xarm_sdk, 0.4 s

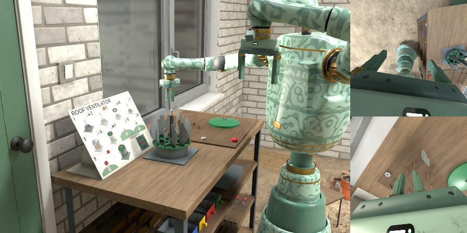R 423 -646 156, -1 0 -100, -98 -22 1, 22. L 422 260 434, 0 0 -100, 43 -90 0, 110. Base. Camera 1010 1202 621, -30 -91 -28, -95 32 0
right.set_servo_cartesian([422.7, -646.4, 156.1, 179.5, 0.1, -77.6])
right.set_gripper_position(168)
left.set_servo_cartesian([421.5, 259.5, 433.5, 180.0, -0.1, 25.2])
left.set_gripper_position(850)
base.move(0.0, 0.0, 0.0)

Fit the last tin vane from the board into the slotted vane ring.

right.set_servo_cartesian([414.2, -658.2, 150.4, 179.2, -0.3, -78.6])
left.set_servo_cartesian([421.8, 260.1, 433.3, 180.0, 0.0, 25.2])
